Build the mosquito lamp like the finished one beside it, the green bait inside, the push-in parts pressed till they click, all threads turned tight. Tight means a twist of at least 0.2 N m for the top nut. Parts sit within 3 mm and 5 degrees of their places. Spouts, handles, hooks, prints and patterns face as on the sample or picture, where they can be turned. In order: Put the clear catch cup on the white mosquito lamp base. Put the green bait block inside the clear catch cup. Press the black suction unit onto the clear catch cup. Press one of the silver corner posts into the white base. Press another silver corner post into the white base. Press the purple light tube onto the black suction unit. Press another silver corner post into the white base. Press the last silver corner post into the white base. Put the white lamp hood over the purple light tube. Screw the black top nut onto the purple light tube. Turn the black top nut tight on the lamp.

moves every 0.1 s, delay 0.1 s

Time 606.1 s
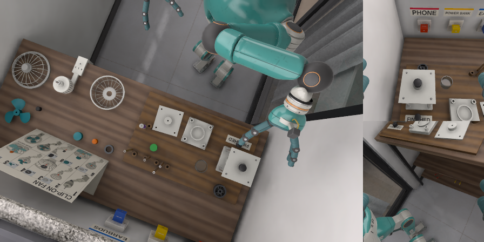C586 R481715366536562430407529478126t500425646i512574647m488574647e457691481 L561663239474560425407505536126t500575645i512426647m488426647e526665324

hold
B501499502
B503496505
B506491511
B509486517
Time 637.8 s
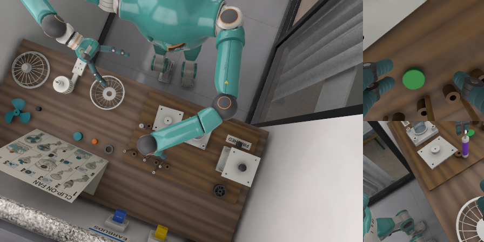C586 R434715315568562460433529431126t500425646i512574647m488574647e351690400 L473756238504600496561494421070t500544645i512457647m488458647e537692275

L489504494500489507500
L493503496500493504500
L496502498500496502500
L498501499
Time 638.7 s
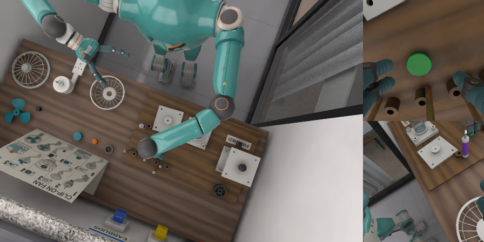C586 R434715315568562460433529431126t500425646i512574647m488574647e351690400 L468760236496600496573500432066t500542645i512458647m488459647e534696275

L498515501499500500500t500495500i500505500m500505500
L499510501t500495500i500505500m500505500
Lt500495500i500505500m500505500
Lt500495500i500505500m500505500
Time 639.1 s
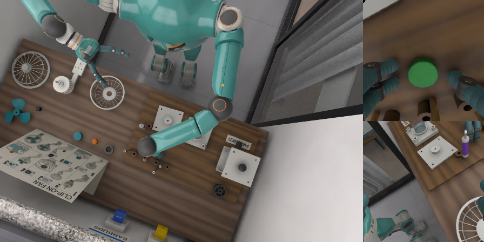C586 R434715315568562460433529431126t500425646i512574647m488574647e351690400 L467765236496600495573500432055t500536646i512463647m488465647e534698275

Lt500495500i500505500m500505500
L501501499500500500500t500494500i500505500m500505500
Lt500494500i500505500m500505500
Lt500494500i500505500m500505500
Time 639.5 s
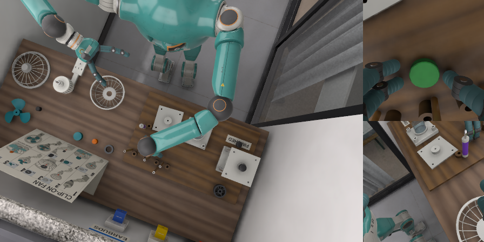C586 R433715315568562460433529431126t500425646i512574647m488574647e351690400 L467765237496600496573500432046t500531646i512465647m488469647e534698275

Lt500494500i500505500m500505500
Lt500494500i500505500m500505500
Lt500494500i500505500m500505500
Lt500494500i500505500m500505500
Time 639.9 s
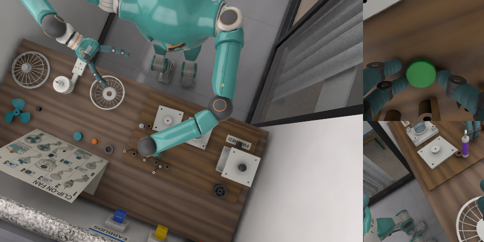C586 R433715315568562460433529431126t500425646i512574647m488574647e351690400 L467765237496600496573500432036t500524646i512467647m488475647e534698275

Lt500500499i500506500m500501500
L500501500t500500499m500500499
L500501500i500506499
hold
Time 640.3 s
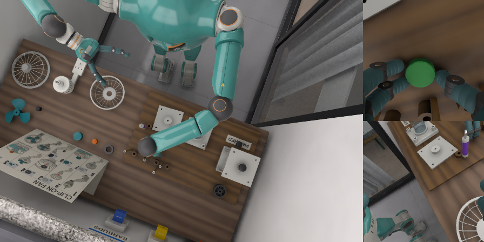C586 R433715315568562460433529431126t500425646i512574647m488574647e351690400 L467765237496600496573500432033t500523646i512469647m488475647e534698275

Li500506500
Li500505500
hold
Li500506500
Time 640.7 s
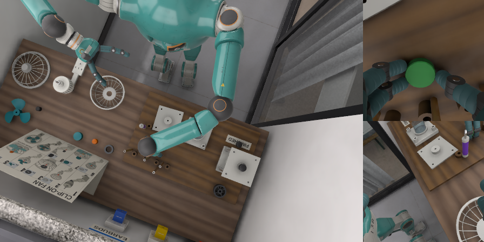C586 R433715315568562460433529431126t500425646i512574647m488574647e351690400 L467765237496600496573500432032t500523646i512473647m488475646e534698275

Lt500497499i500502499m500502500
Lt500493498i500505499m500504499
Lt500490497i500508498m500507499
Lt500490497m500507498
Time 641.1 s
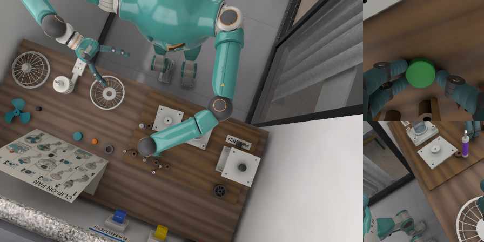C586 R433715315568562460433529431126t500425646i512574647m488574647e351690400 L467765237496600496573500432030t500521645i512473647m488475646e534698275

L500499500i500509498m500508498
L502491500500501500500
L506482502500503500500i500509498
L519478506500508500500
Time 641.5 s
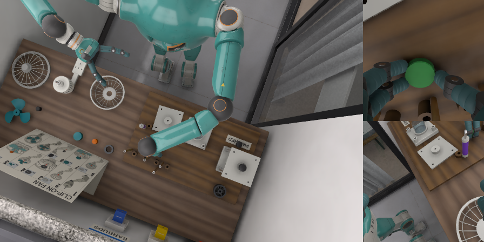C586 R433716315568562460433529431126t500425646i512574647m488574647e351690400 L468762237496600496572500431029t500521645i512474647m488476646e536696275

L534480511500513500500
L543481513500517500500
L545482515501518499500
L546482515501519499500
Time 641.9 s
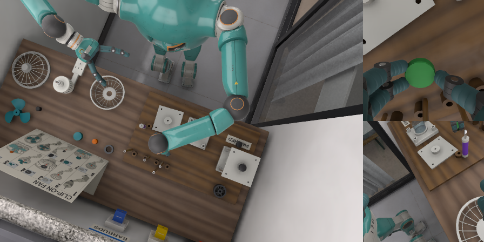C586 R434715315568562460433529431126t500425646i512574647m488574647e351690400 L482754241495600496557499418029t500521645i512474647m488476646e555691276

L546483515501519499500
L547484515501519499500
L546486514501518499500
L544489514501517499500
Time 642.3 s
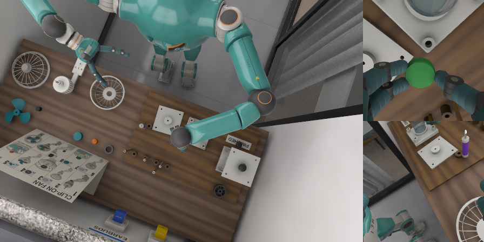C586 R434715315568562460433529431126t500425646i512574647m488574647e351690400 L502746248495600497532499405029t500521645i512474647m488476646e575687282

L540494513501516499500
L530498509501512499500
L519501506501508500500
L510502503500504500500
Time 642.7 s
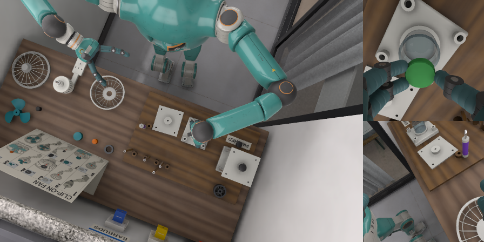C586 R434715315568562460433529431126t500425646i512574647m488574647e351690400 L516744252495600499513499401029t500521645i512474647m488476646e585687287

L505501501500502499500
hold
hold
L498506500
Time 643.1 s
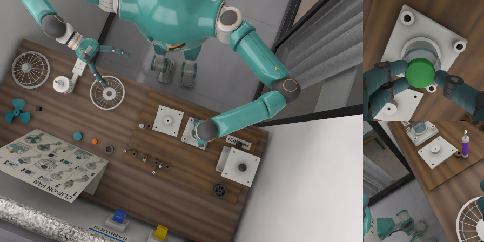C586 R433715315568562460433529431126t500425646i512574647m488574647e351690400 L519744253495600499508499400029t500521645i512474647m488476646e588687289

L497511500
L498509500
hold
hold
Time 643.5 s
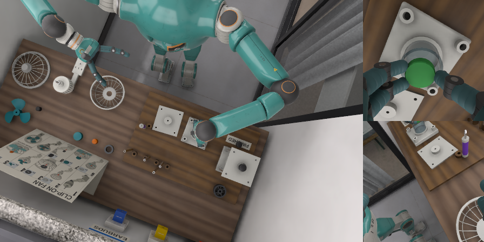C586 R433715315568562460433529431126t500425646i512574647m488574647e351690400 L518747253496600499509500400029t500521645i512474647m488476646e587688288

hold
Lt500496499i500504499m500504499
Lt500501500i500501500m500501500
Lt500501500i500498500m500498500
Lt500502500i500497500m500497500
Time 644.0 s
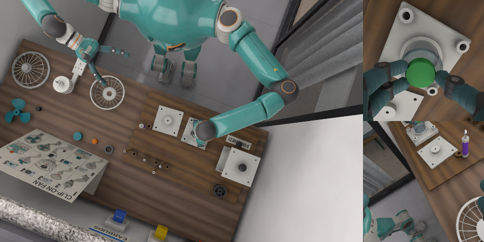C586 R434715315568562460433529431126t500425646i512574647m488574647e351690400 L518747253496600499509500400031t500523646i512474647m488475646e587688288

Lt500503500i500496500m500495500
Lt500510500i500492500m500492500
Lt500511500i500494500
Li500496500
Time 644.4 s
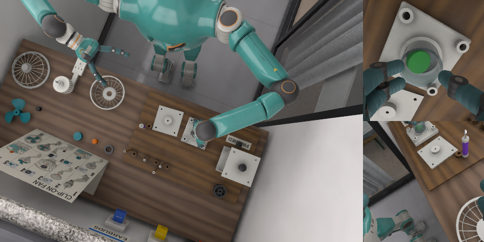C586 R434715315568562460433529431126t500425646i512574647m488574647e351690400 L518747253496600499509500400046t500531646i512467647m488468647e587688288

Li500499500
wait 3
Lt500508500i500492500m500492500
Lt500517500i500484500m500483500
Lt500522500i500478500m500478500
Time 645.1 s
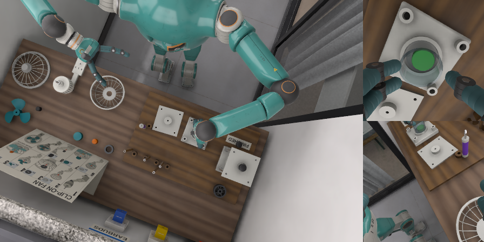C586 R434715315568562460433529431126t500425646i512574647m488574647e351690400 L518747253496600499509500400058t500538646i512463647m488463647e587688288

Lm500483500
hold
hold
hold
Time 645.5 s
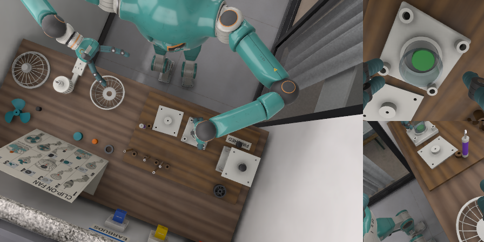C586 R433715315568562460433529431126t500425646i512574647m488574647e351690400 L518747253496600499509500400096t500557646i512444647m488444647e587688288

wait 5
L500501501
hold
L500501504498500500500
L499501511495500499500
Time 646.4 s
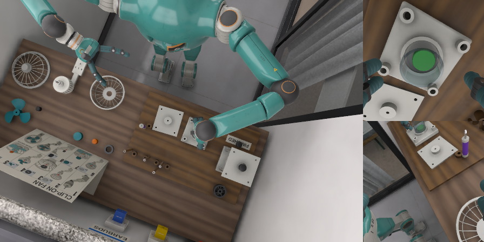C586 R433715315568562460433529431126t500425646i512574647m488574647e351690400 L518748254496600499509500400097t500558646i512443647m488444647e587688288

L498502522492500498500e506493506
L497504532488500497500e506491507
L496509532488500497500
L497517524492500497500
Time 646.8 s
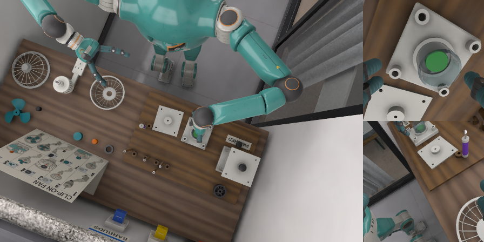C586 R434716315568562460433529431126t500425646i512574647m488574647e351691400 L518749264500599485508485402097t500558646i512443647m488444647e590686291

L499521513496500499500
L500521505
L500516501
L499510500
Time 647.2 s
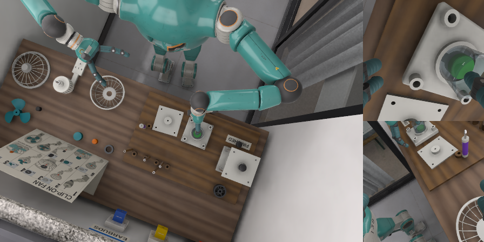C586 R434715315568562460433529431126t500425646i512574647m488574647e351691400 L517758268501598479508479403097t500558646i512443647m488444647e589689289

L500505500
L500502500
hold
L501500502
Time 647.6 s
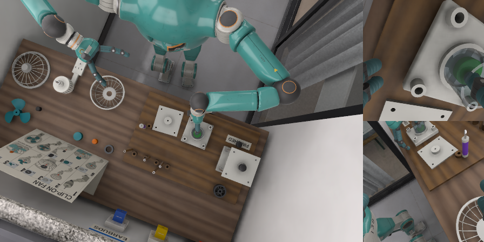C586 R433715315568562460433529431126t500425646i512574647m488574647e351691400 L517760268501598479508479403097t500558646i512443647m488444647e589690289

L501500502
L501500502
L501495502
L500485501
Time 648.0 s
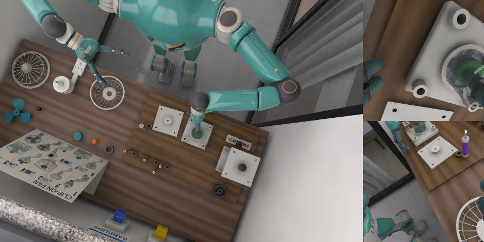C586 R434715315568562460433529431126t500425646i512574647m488574647e351691400 L517760269501598479508479403097t500558646i512443647m488444647e590690289

L500477500
L500476500
L500483500
L500492499500499499500
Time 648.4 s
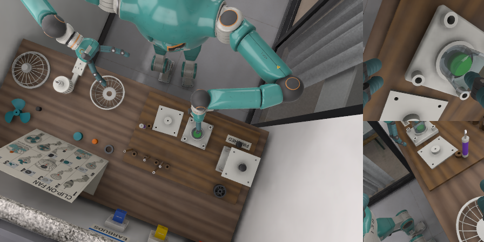C586 R433715315568562460433529431126t500425646i512574647m488574647e351691400 L517752269501598479508479403097t500558646i512443647m488444647e590686291

hold
L500500500500500500500
hold
hold
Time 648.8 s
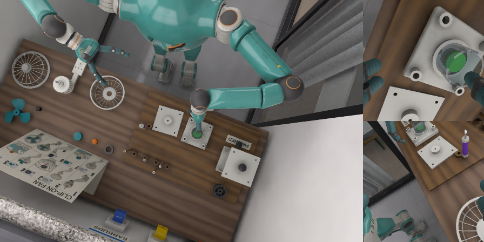C586 R433716315568562460433529431126t500425646i512574647m488574647e351691400 L517750269502598479509479403097t500558646i512443647m488444647e590686291

L500509498
L500517496e497505497
L500522497e499506497
L500521499
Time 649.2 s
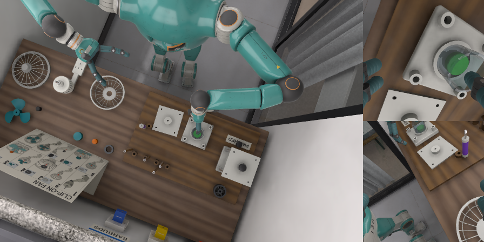C586 R433715315568562460433529431126t500425646i512574647m488574647e351690400 L518754268502598479509479403097t500558646i512443647m488444647e590687290

L500516500
L500509500
L500504501
L500501502
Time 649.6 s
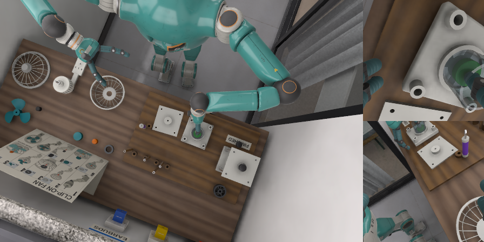C586 R434715315568562460433529431126t500425646i512574647m488574647e351690400 L518760268502598479509479403097t500558646i512443647m488444647e589690289

L501500503
L501499502
L501495501
L500489500
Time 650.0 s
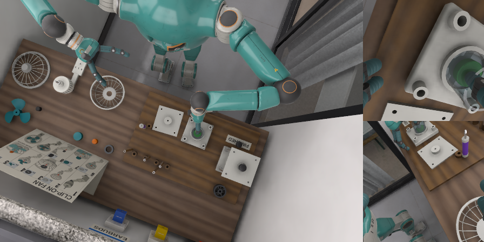C586 R434715315568562460433529431126t500425646i512574647m488574647e351690400 L518760269502598479509479403098t500558645i512443647m488444647e590689290

L500482500
L500479500
L500482500
L500487499
